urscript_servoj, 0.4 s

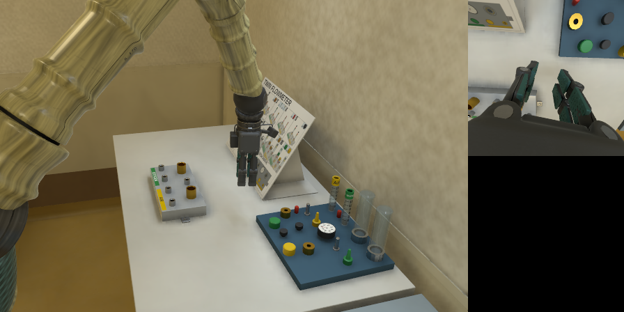R joints 134 7 10 98 -19 -38 65, 777 -190 134, -1 0 -100, -75 -67 0, 39. Torso joints 692. Base. Camera -102 -822 743, 71 54 -45, 62 -78 3
servoj([2.3402, 0.1139, 0.1696, 1.7182, -0.3238, -0.6660, 1.1375])
rq_move(166)
set_torso([0.692])
set_base([0.000, 0.000, 0.0000])

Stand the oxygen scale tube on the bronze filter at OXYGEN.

servoj([2.3180, 0.2174, 0.1208, 1.5878, -0.3518, -0.7674, 1.0301])
set_base([0.000, 0.000, -0.0002])
